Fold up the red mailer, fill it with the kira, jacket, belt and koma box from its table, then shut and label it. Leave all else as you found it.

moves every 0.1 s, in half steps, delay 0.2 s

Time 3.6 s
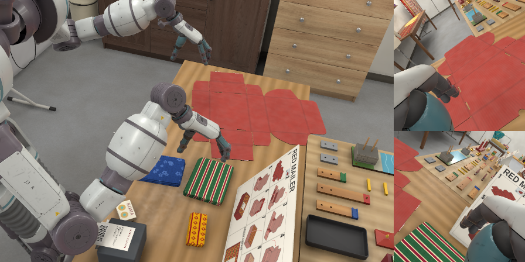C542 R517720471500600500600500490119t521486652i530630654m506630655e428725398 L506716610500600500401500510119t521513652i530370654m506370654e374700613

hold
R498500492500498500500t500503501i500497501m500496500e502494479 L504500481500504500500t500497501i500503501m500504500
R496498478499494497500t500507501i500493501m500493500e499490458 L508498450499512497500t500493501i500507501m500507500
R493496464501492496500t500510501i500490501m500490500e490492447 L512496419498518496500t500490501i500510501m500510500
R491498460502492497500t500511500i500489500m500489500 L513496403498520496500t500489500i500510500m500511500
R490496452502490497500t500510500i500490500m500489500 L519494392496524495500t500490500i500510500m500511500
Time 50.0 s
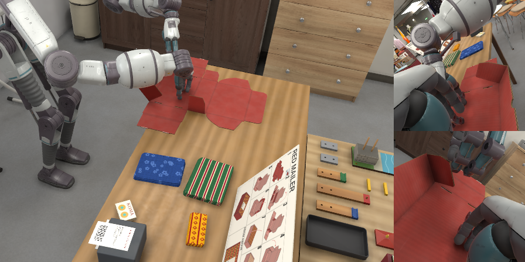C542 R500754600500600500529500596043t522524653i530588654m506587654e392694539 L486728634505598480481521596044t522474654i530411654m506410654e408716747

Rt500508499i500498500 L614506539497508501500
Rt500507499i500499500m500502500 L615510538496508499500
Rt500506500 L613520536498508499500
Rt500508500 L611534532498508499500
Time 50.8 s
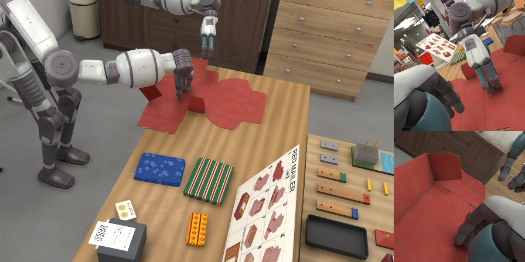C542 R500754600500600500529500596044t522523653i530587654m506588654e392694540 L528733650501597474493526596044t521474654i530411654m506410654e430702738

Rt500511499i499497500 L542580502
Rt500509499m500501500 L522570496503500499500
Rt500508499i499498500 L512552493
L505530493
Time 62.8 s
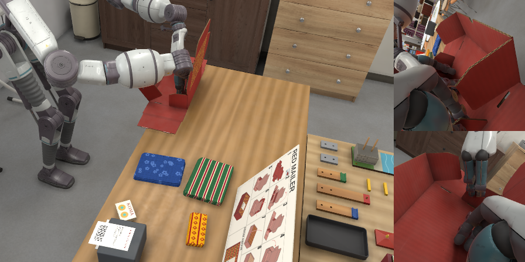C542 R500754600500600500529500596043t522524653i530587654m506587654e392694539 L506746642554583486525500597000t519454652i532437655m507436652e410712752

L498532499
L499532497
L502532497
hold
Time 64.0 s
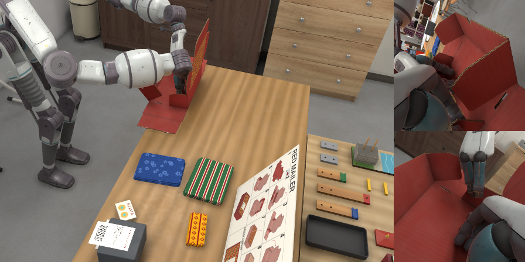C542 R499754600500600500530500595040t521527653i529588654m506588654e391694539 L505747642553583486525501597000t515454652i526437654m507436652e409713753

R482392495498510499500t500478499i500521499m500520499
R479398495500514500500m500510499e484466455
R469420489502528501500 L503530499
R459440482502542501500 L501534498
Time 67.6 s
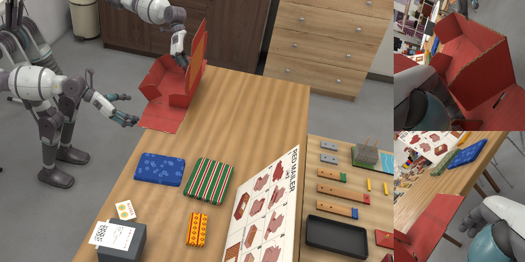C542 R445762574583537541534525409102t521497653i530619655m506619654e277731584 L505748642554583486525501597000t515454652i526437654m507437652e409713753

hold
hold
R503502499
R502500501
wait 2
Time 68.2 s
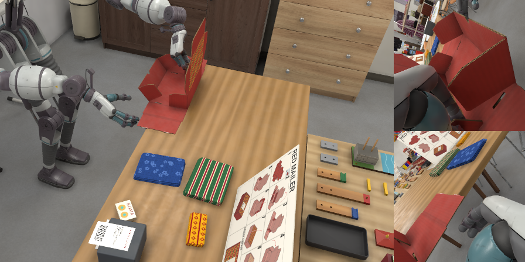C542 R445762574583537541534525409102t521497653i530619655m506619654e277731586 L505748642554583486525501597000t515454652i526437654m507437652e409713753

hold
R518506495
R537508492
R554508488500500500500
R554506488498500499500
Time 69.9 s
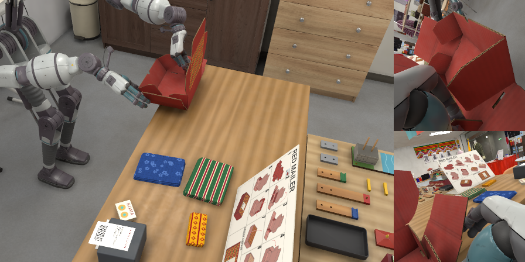C542 R458745578576563516535482408102t521497653i530619654m506619654e294736583 L505748642554583486525501597000t515454652i526437654m507437652e409713753

R535478517472474512500 L503532499
R531480519470478511500
R527482521469480510500
R527482521469482510500e548486451
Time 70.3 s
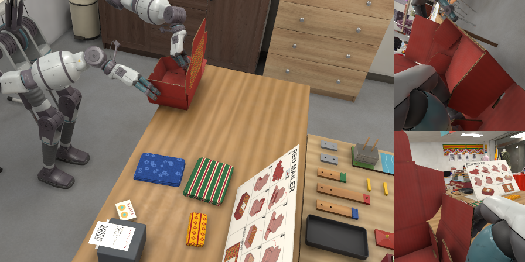C542 R465739580566573516553470421102t521496653i530619654m506619654e305734565 L505748642554583486525500597000t515454652i526437654m507437652e409713753

R527486524469480513500t502501501
R527490524471480517500
R529498525478478521500
R530502523483478525500t502502500
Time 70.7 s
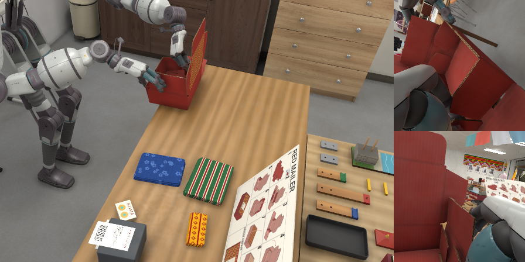C542 R469735584559581507565458437103t520495653i530619654m506619654e315731556 L505748642554583486525501597000t515454652i526437654m507437652e409713753

R528504519487478523500i502499501
R525506517491482520500t502502500i503499501
R516508511495488514500
Ri503498501
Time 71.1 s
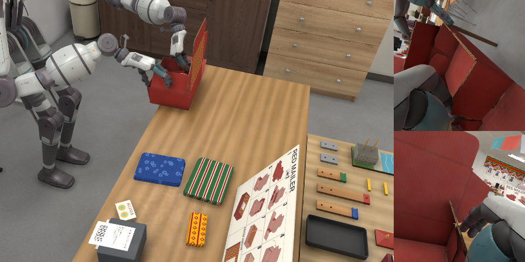C542 R473735588546589502579460453103t521496653i528621654m506619654e328728548 L505748642554583486525500597000t515454652i526437654m507437652e409713753

Rt501502500
hold
Ri502498500
R512510503498496511500
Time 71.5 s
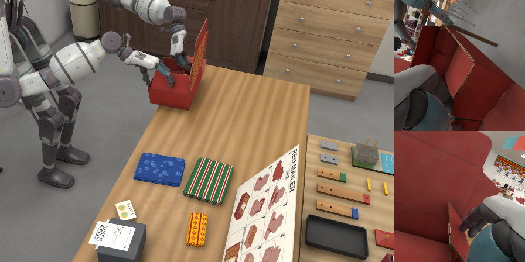C542 R474735589541591501583463458103t522496653i530620655m506619654e332726546 L505748642554583486525501597000t515454652i526437654m507437652e409713753

R520514506493494522500t500502501i502498500
R528518505489492531500e578482488
R531522504488492535500e586478491
R529520503491492530500i501498500 L503534499
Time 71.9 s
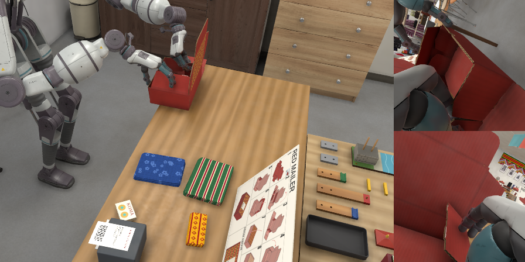C542 R476736589534594499587468461102t522496653i530619655m506619654e336725546 L505748642554583486525501597000t515454652i526437654m507437652e409713752

R524516504494494523500
R519518508497492515500
R517520514498488513500t500503500
R517526521496484519500i499500500
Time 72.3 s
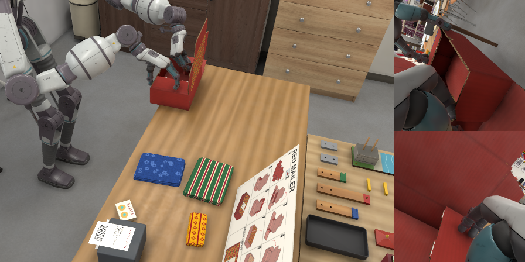C542 R479737590518598493592480467102t522496653i531618655m505619653e350722544 L505748642554583486525501597000t515454652i526437654m507437652e409713752

R517532524492484529500i499501500m502499502
R516542519493488539500
R511550505495492543500i499501500m504496503
R503548488497490537500t501504501
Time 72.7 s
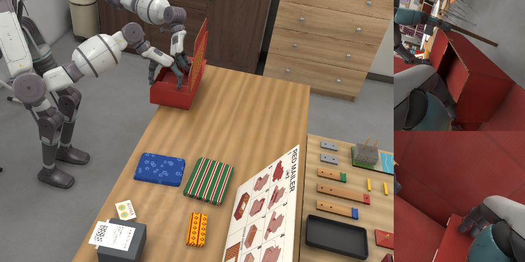C542 R481739593508599487597489477104t520496653i531618655m504623653e357720545 L505748642554583486525501597000t515454652i526437654m507437652e409713752

R495546472497486525500m500496501
R486540471501478506500
R484534474504474491500
R487526477509470487500m498498500
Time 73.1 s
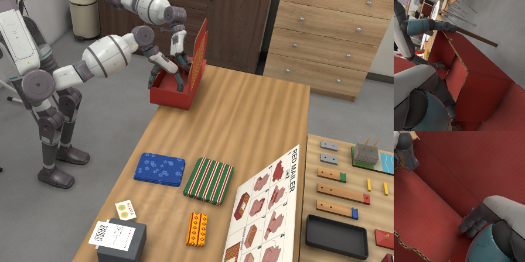C542 R480747591490598483599508486103t522496653i530619655m508619656e365717546 L505748642554583486525501597000t515454652i526437654m507437652e409713753

R493518475514466490500
R498512474518464495500t499501500m498499499e461468437
R501508474516466499500t499500500e473462440
R503508475516468499500m498500499
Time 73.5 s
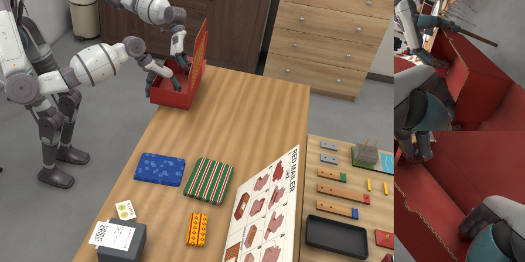C542 R477750587502599487600499509099t522499654i530619655m507618655e354715535 L505748642554583486525501597000t515454652i526437654m507437652e409713752

R503506478514474500500t498499500
R503506485510484500500 L502534501
Rm499499500
Rt500499500
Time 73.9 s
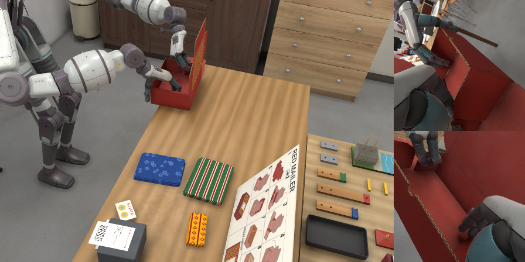C542 R477750583505600496595496530101t521498654i530619655m505620654e350708525 L505748642554583486525501597000t515454652i526437654m507437652e409713752

hold
R504506498i500498500m500497500
R512508493501496498500t501503500i500495500m500494500
R517510490501490498500i500495500
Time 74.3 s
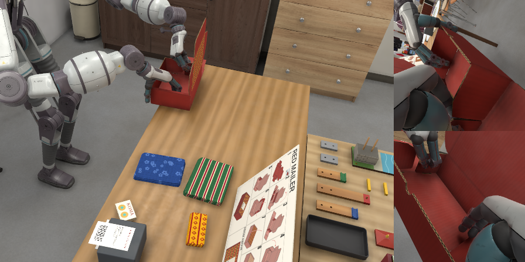C542 R477751583505600497595496531102t521497654i530619655m505619654e349707524 L505748642554583486525501597000t515454652i526437654m507437652e409713752

R518510491501490498500t501498500i500495500m500500501
R515508493499494497500i500495500
R511506498499494497500i500495500m500503500
R508506498498494499500i500495500
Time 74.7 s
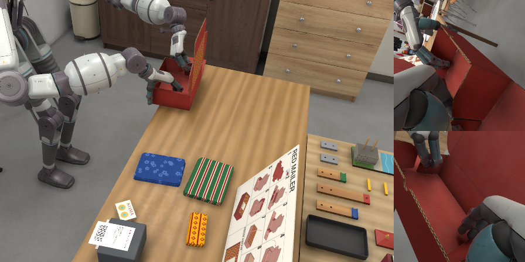C542 R480751582507600498593494537096t521497654i530613655m506616655e350705523 L505748642554583486525501597000t515454652i526437654m507437652e409713752

R511508498500494500500t500499500i500495500
R511508498500494500500i500495500
R511508498498492499500i500495500
R510506500498492499500i500495500
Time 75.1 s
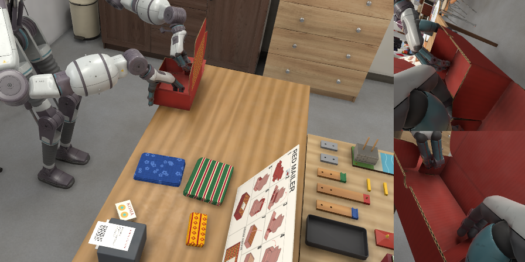C542 R481752582509600498591493541097t521494653i530607655m506618654e351705522 L505748642554583486525501597000t515454652i526437654m507437652e409713752

R510506500498492499500i500495500
R511506498498490499500i500495500
R509506497500488500500i500495500
R511506495500486500500i500495500
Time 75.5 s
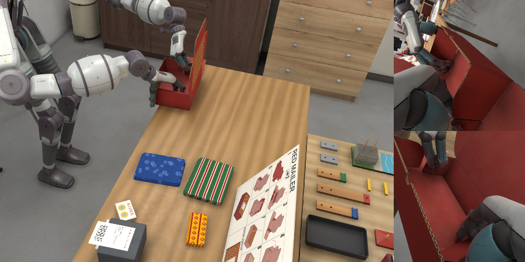C542 R483752582510599497588492546094t521494653i530601655m506618654e353704522 L505748642554583486525501597000t515454652i526437654m507437652e409713752

R511506495498484499500i500495500
R512506496498482499500i500495500
R513506495498480499500t500504501i500497500m500498500
R513506495497478501500t500517502i500491498m500494500
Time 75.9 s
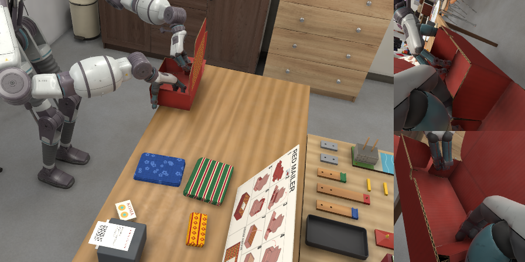C542 R484753581512599497583492556092t521494653i530595655m506618654e355701520 L505748642554583486525501597000t515454652i526437654m507437652e409713752

R515506493497476501500t501530502i500485497m500490500
R513506495497476501500t501531501i500483496m500490500
R515506493496476499500t501524498i500484497m500490500
R513504495496474499500t501516496i500487497m500490499
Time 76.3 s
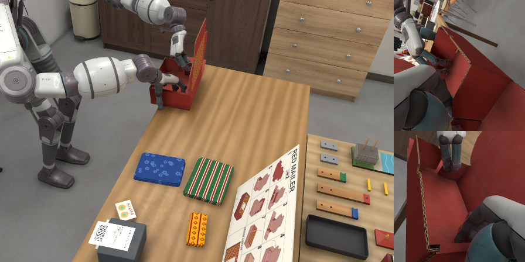C542 R486753580513599497573492568062t522515656i530585653m506610654e358698519 L505748642554583486525501597000t515454652i526437654m507437652e409713752

R515504496496472499500t501524491i499474495m500476497
R515504496497470501500i499477495
R515504496497468501500t501516494i499480496m500483498
R517502497496468499500t501517494i500485496m500490499
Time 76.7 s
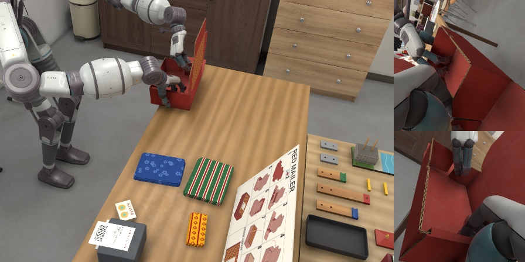C542 R489754579515599496559494581020t523538651i529566651m506591653e363696519 L505748642554583486525501597000t515454652i526437654m507437652e409713752

R517502500493468500500t501519494i500483495m500493500
R517504500494466501500t501521493i500482494m500493499
R516506501494464501500t501524492i499480493m500493499
R516508501494464501500t501527491m500494499
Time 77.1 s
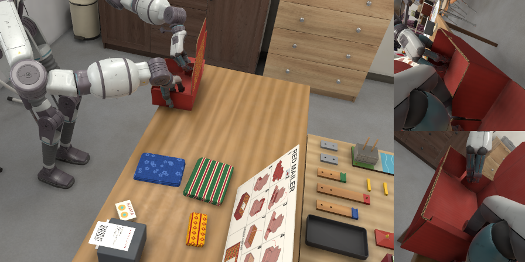C542 R491753579516599497539497592010t524538651i529561653m506577651e370693521 L505748642554583486525501597000t515454652i526437654m507437652e409713752

R512508503494476501500t501528491m500495500
hold
hold
hold
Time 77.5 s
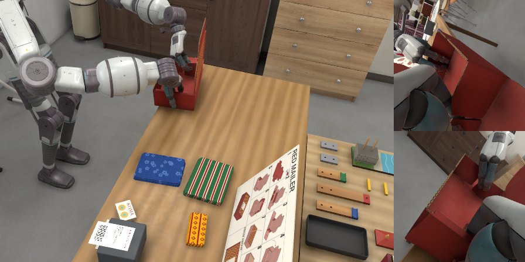C542 R493753579517598497520500598007t524536652i529559654m506570651e377691523 L505748642554583486525501597000t515454652i526437655m507437652e409713752

L503532499t507479493i503517493m500504498
R506510502501498503500 L503530499t502493498i501505498m500501499
Rt499529490i499481491 L503528499t500501500i499500500m500499500
L504522498i499499500
R504510501501498503500 L506508499m500499500
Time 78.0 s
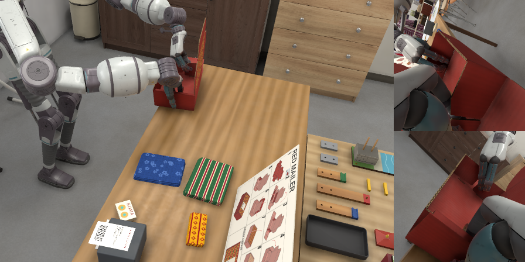C542 R493753579516599497519500598007t525537652i529559654m506569651e377691524 L505749642553584486525500597000t515456652i526436655m507437652e409713752

L504500498t501500500i500499500m500499500
R500510500499498504500 L503500499t500502499i499497499m500496500
Rt499527490i499478490 L503498499t502507500i500491499m500492501
R500510500499498504500 L501496498t504511501i501483500m500488502
